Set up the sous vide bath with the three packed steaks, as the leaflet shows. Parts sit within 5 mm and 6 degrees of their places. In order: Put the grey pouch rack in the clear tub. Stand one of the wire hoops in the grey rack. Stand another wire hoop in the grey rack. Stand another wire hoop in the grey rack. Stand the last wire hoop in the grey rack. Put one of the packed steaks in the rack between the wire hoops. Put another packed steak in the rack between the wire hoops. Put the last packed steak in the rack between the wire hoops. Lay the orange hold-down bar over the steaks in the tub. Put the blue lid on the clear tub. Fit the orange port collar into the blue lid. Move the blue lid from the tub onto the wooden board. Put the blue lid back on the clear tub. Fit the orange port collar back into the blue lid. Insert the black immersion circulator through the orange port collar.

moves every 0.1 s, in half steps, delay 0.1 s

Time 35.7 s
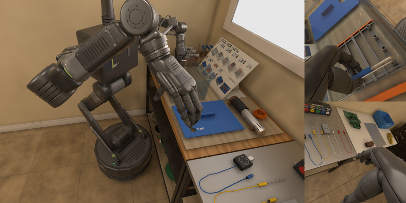C542 R520574327500600500579500438096t515488623i521606624m504606625r487607622l472604602e437571342 L552642525493597525478474594008t516466625i524444626m506443625r490457556l478458551e497590589

hold
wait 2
L500498500t501491498i499504499m500502500
L500494500t500499500i500500501m500501500
L500482500t500501500i500499500m500499500e502508499
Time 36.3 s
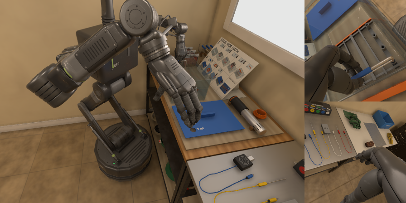C542 R520574327500600500579500438096t515488623i521606624m504606625r487607622l472604602e437571342 L552643525493596527478472593008t516467625i524444626m506443625r490457556l478458551e498589589

L502470499t500501499i500499499m500498499
L505454502500496500500t500502499i500498499m500498499
L511444511499492498500t500503500i500494500m500496500r500501501l500501501
L531446533498482496500t500502500i500494500r500503503
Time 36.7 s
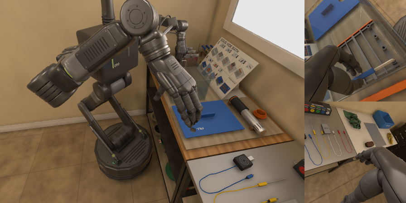C542 R520574327499600500579500438096t515488623i521606624m504606625r487607622l472604602e437571342 L552638525492596527478472593012t516469624i524442626m506441624r490457556l478458551e499590589

L551450555498472494500t499500500m500497501r500502506l500501504
L563460569496464495500i500499500r500501504l500501503e492504501
L566470570496462495500r500500503l501501506e496506502
L566476570497460493500t500499500r500500502
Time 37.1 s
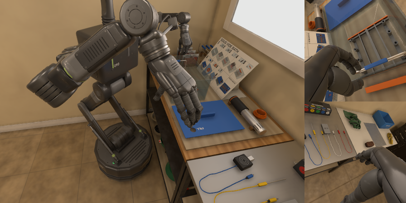C542 R520574327500600500579500438096t515488623i521606624m504606625r487607622l472604602e437571342 L561628535491597524461475589018t515470624i524437626m506438625r490460561l478460554e497590589

L563480567499462492500r500500502l501501504
L559484564497462493500r500500502l500500502
L560486562497462493500r500500502
L558488560497462493500r500500502l500500501e508498499
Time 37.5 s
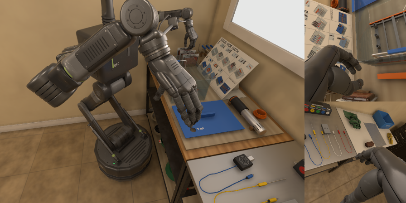C542 R520574327500600500579500438096t515488623i521606624m504606625r487607622l472604602e437571342 L574624549490598518437479575017t515469624i524437626m506438625r490460563l479461559e497589589

L558490560497462493500r500500502e510500498
L558492560497460493500e516502498
L558494560499460492500
L555496559499462492500
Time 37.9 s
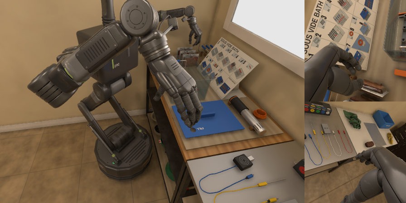C542 R520574327499600500579500438096t515488623i521606624m504606625r487607622l472604602e437571342 L586623561490599512419484556017t515469624i524437626m506438625r490460566l479461560e500589589

L555498559497462493500
L558498560497462493500
L558502562497462493500
L558506562499462492500
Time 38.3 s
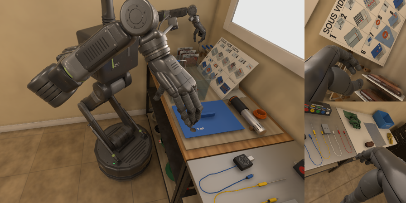C542 R520574327500600500578500438096t515488623i521606624m504606625r487607622l472604602e437571342 L597622574492599507406490532017t515469624i524437626m506438625r490460566l479461560e504588588

L559510564499460492500
L562516565497460493500
L562524565497462493500e544510486
L558538562497464493500
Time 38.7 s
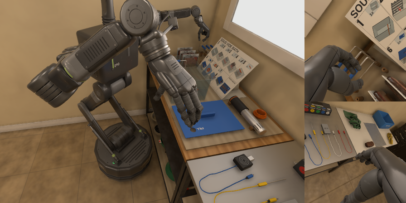C542 R520574327500600500579500438096t515488623i521606624m504606625r487607622l472604602e437571342 L610625587495600503400495505017t515469624i524437626m506438625r490460566l479461560e512587586

L552550556499466492500
L532548536500474494500
L515540515500484496500
L503522503501492497500
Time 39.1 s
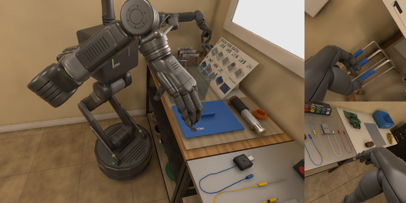C542 R520574328499600500579500438096t515488623i521606624m504606625r487607622l472604602e437571342 L620634598499600500401499483017t515469624i524437626m506438625r490460566l479461560e520589583

hold
hold
L499498498
hold
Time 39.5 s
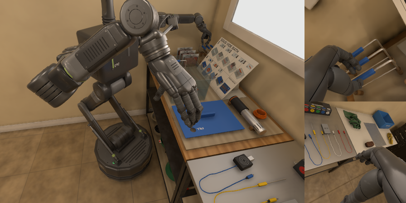C542 R520574327500600500578500438096t515488623i521606624m504606625r487607622l472604602e436571342 L621637599500600500402500479017t515469624i524437626m506438625r490460566l479461560e520589583

L499502498t500503500i500497500m500497500
L500506500498500501500
L500514500
L503518501499500503500
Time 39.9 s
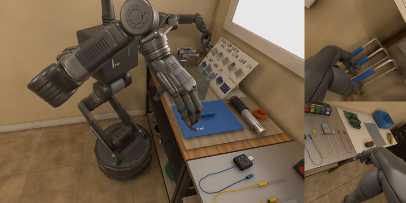C542 R520574327499600500578500438096t515488623i521606624m504606625r487607622l472604602e437571342 L621638599499600499402499479022t515472624i524435626m506435625r490460566l479461560e520589583

L502524499
L500528500
L499524498
L499512498
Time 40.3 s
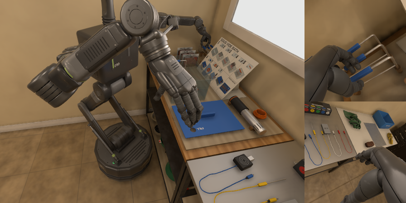C542 R520574327499600500579500438096t515488623i521606624m504606625r487607622l472604602e437571342 L621644600498600499402498479022t515472624i524434626m506435625r490460566l479461560e521590582

hold
Lm500497501
hold
Lt500496500i500504500m500501501
